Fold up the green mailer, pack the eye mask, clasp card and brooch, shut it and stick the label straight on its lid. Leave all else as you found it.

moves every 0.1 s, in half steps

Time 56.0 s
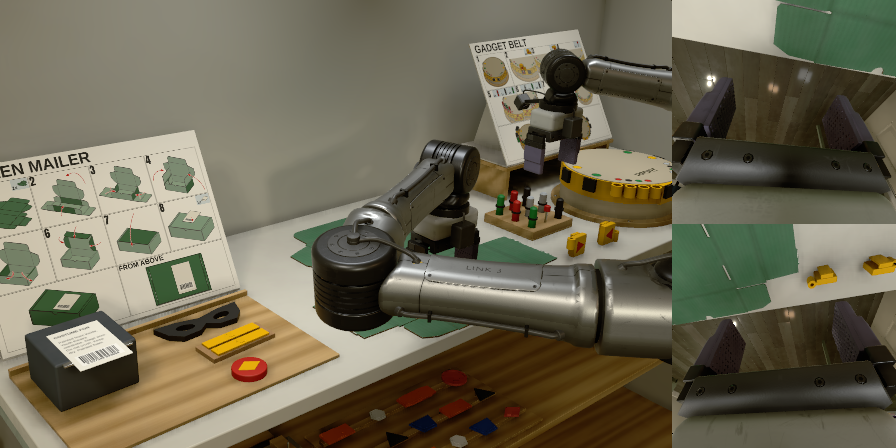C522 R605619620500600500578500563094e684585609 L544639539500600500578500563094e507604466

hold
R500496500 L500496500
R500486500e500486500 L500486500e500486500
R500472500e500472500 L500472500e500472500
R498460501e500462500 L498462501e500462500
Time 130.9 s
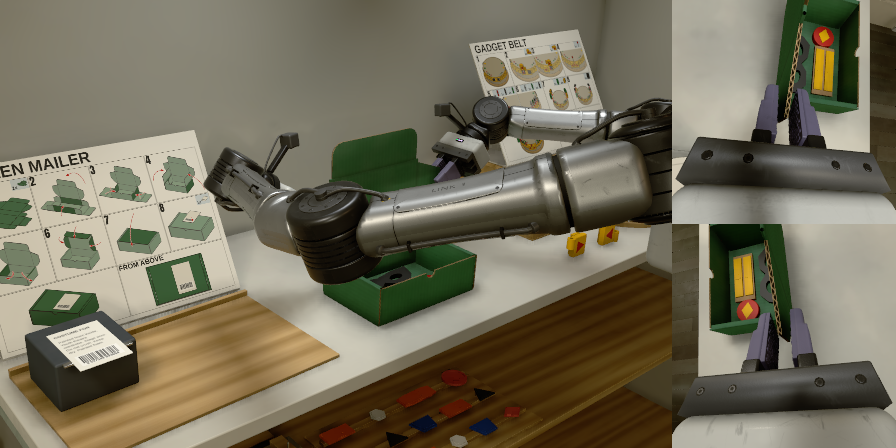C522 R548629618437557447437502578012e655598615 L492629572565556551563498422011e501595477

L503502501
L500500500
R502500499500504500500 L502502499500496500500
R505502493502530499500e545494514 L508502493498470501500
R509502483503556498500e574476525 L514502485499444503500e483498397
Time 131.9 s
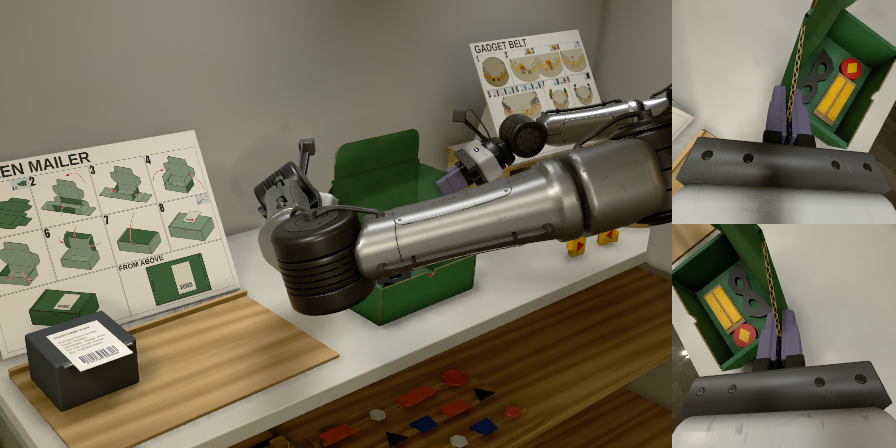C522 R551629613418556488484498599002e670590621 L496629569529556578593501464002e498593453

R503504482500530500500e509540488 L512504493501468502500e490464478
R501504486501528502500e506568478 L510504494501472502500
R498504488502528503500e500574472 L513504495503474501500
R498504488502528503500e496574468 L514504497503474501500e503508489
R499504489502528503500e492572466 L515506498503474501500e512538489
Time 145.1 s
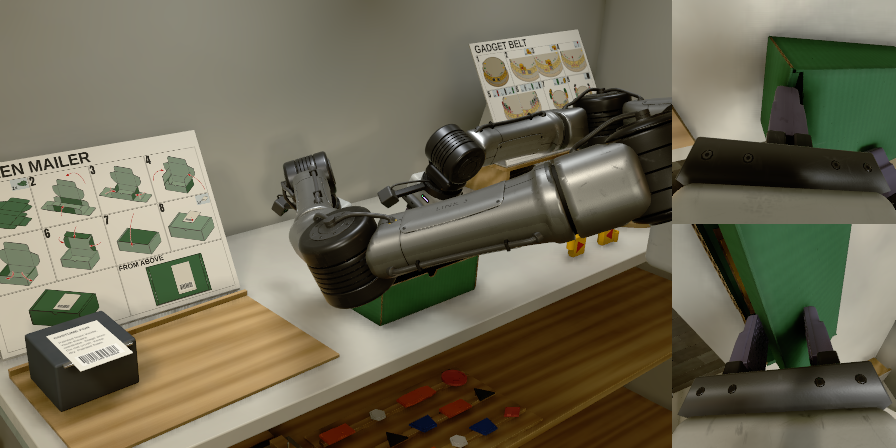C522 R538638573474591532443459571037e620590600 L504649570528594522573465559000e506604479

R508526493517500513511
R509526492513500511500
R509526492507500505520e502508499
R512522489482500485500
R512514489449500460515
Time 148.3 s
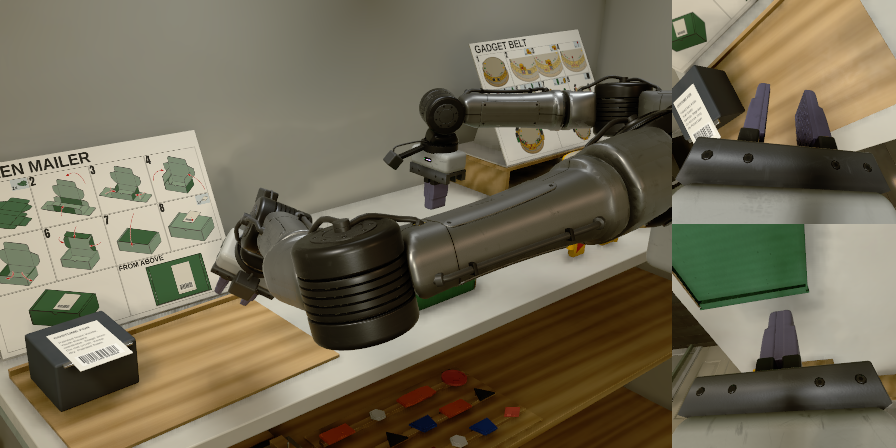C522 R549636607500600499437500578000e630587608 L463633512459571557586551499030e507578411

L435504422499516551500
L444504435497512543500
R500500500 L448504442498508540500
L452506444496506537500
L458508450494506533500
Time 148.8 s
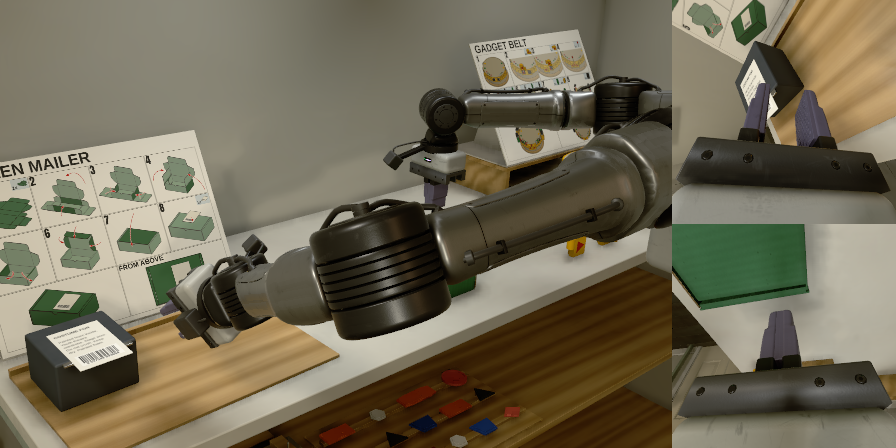C522 R549636607500600500437500578000e630587608 L448635493440551561558581489030e511572403

L458506455494506533500
L456504451495504535500
L452504444492504539500
L449506439492504542500
L458506450493502536500
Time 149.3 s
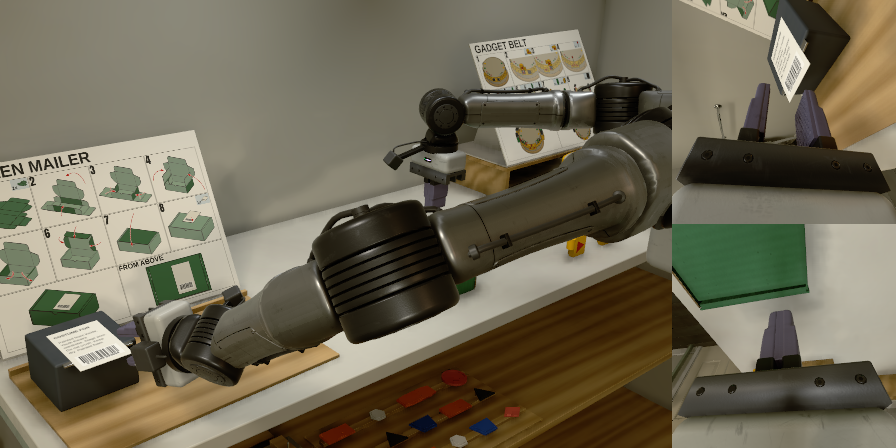C522 R549636607500600500437500578000e630587608 L435636478428532561526595481030e512572402

L479504475
L494502494499500505500
hold
hold
L493516508509500508500
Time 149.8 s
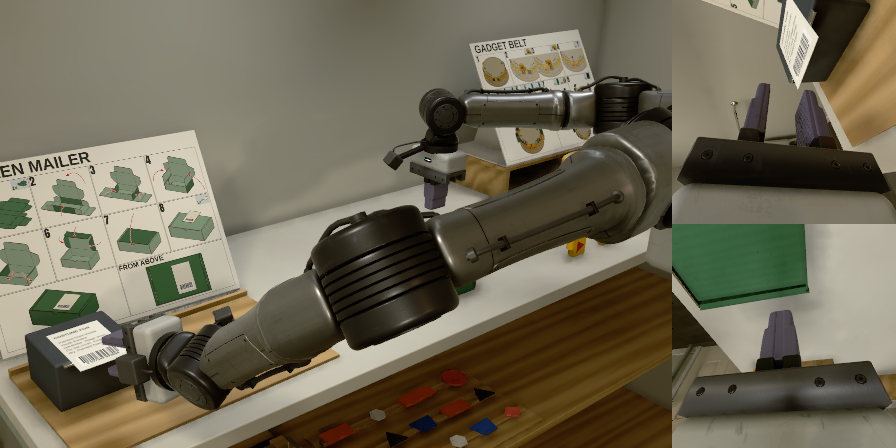C522 R549636607500600500437500578000e630587608 L432637475425527561518596479030e512573402

L485532518519500517500
L485542522523500519500e490572535
L483538523523500519494
L474524531518500515500
L469516538512500509500
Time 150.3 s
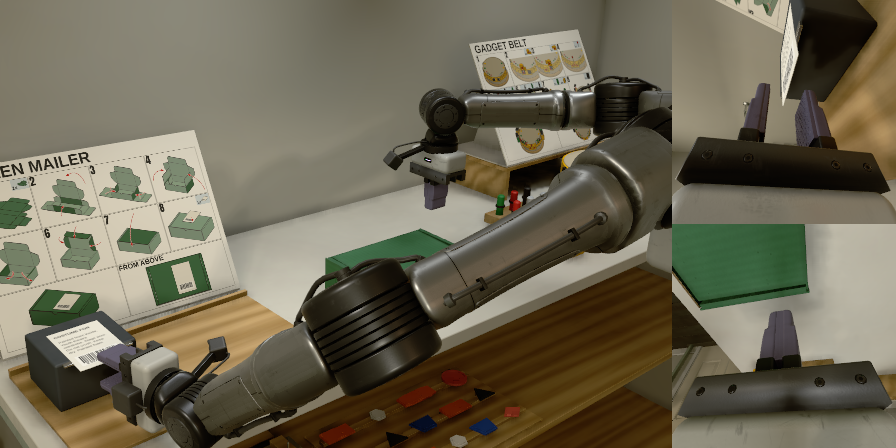C522 R549636607500600500437500578000e630587608 L427646481423504564502600497030e509591411

L471506535507500505500
L481502523
L491498508500498500500
hold
hold
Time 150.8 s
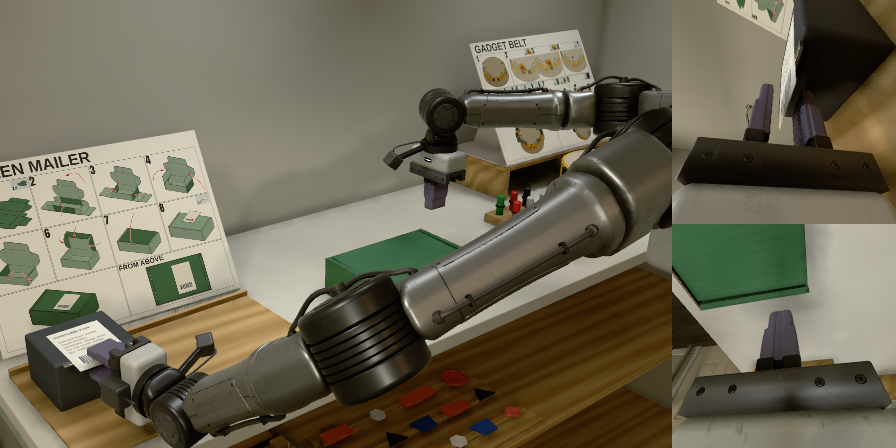C522 R549636607500600500437500578000e630587608 L422646487423500564500600500024e509597417

L500500500500500500476
hold
hold
hold
hold
hold
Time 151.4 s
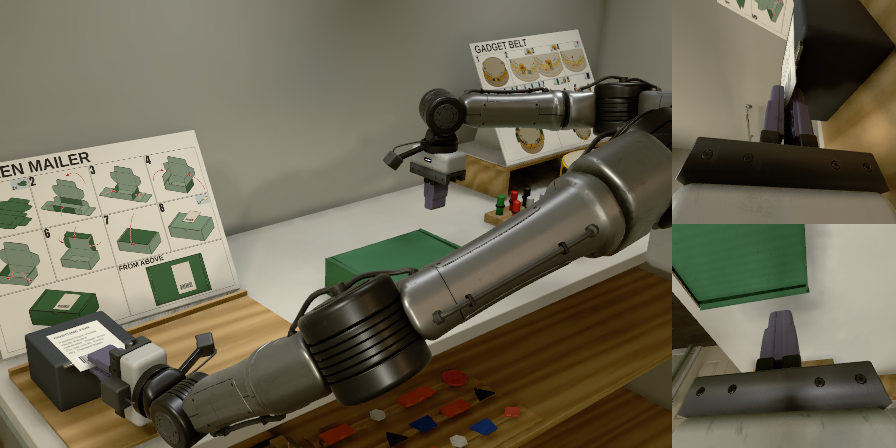C522 R549636607500600500437500578000e630587608 L422647487423500564500600500001e509597417

hold
hold
L502500499
L506496494
L511488487
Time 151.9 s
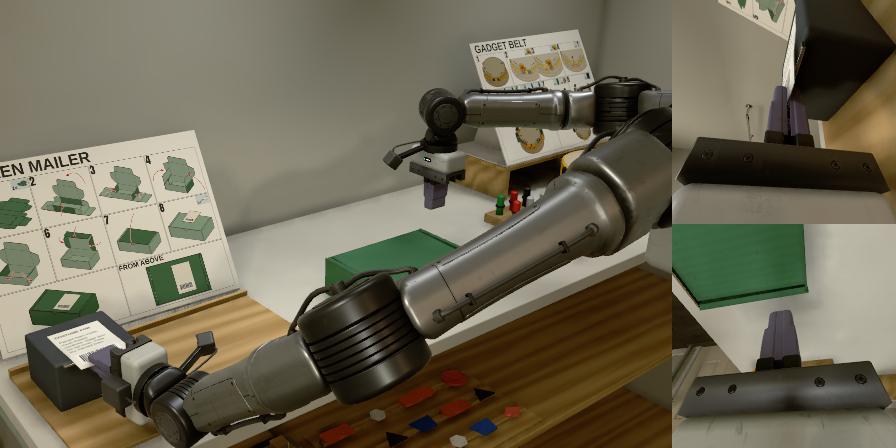C522 R549636607500600500437500578000e630587608 L423646486423500564500600500000e509596416

L518476478
L522462474
L527446466
L530442464
L521462476
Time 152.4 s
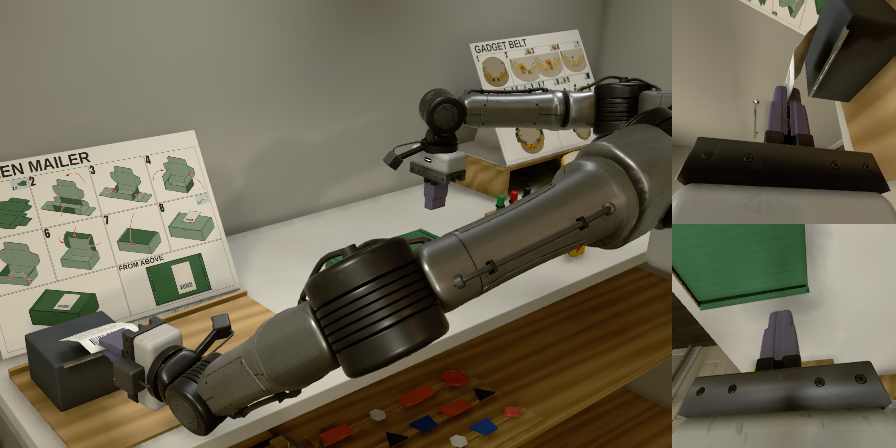C522 R549636607500600500437500578000e630587608 L429635478423500563500600500000e510582406

hold
L501500502
hold
hold
hold
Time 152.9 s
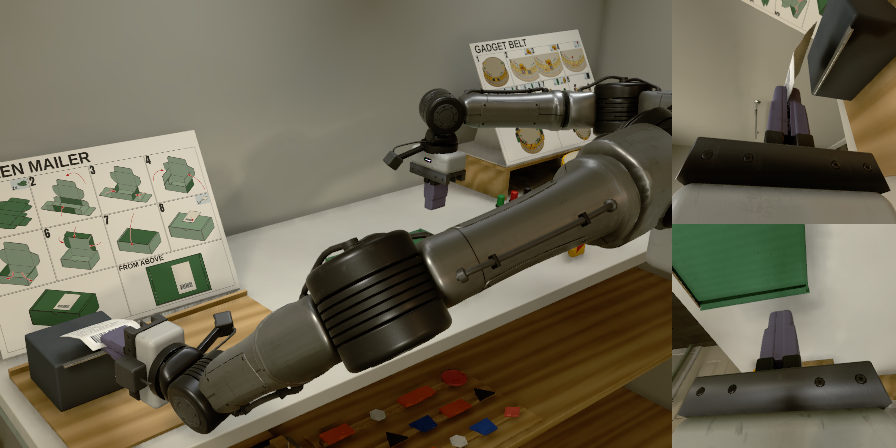C522 R549636607500600500437500578000e630587608 L430633477423500564500600500000e511580405

L539496535496500498500
L578490568495500496500
L593490583494502494500
L593490583493502495500
L592488581493500495500
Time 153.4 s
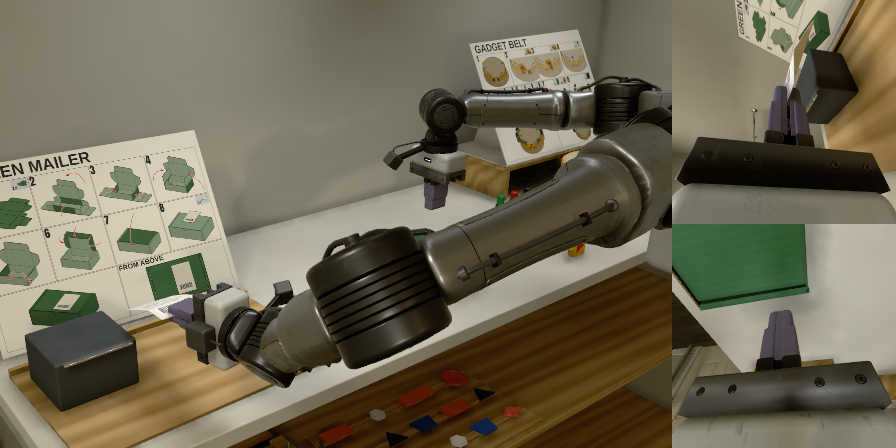C522 R549636607500600500437500578000e630587608 L451631496423507564504600495000e511579404

L592490581494500494500
L592490584494502494500
L591492582495502496500e489540534
L592492581494502497500e487544542
L592494581493502495500
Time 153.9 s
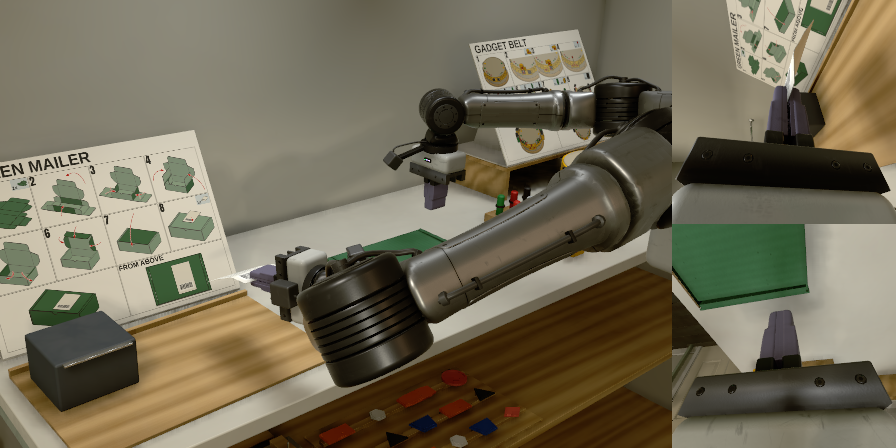C522 R549636607500600500437500578000e630587608 L477628518424514564509599488000e508589412

L592498581494502494500
L592498581494500494500
L593500583493500495500
L591504582494502497500e502570593
L592506581495502496500e508566599
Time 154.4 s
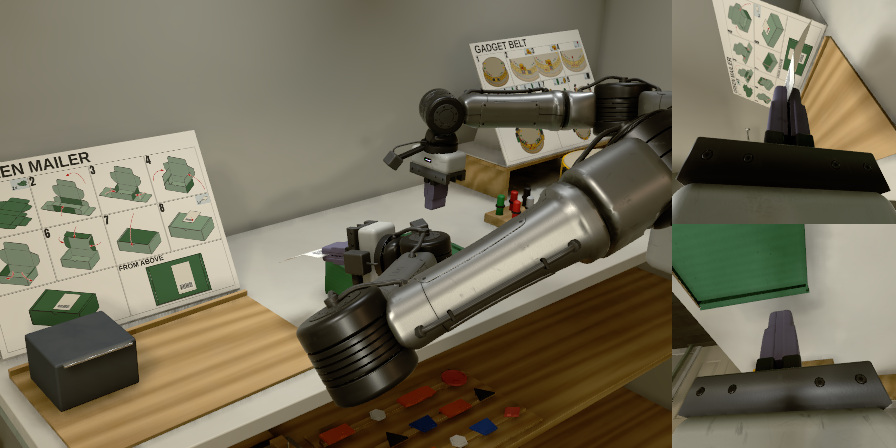C522 R549636607500600500437500578000e630587608 L502629541425522563514597482000e507608433

L592506581494500494500
L592508581494500494500
L592510581494502494500
L591508579494502494500e538548612
L591510579493500495500e544540613
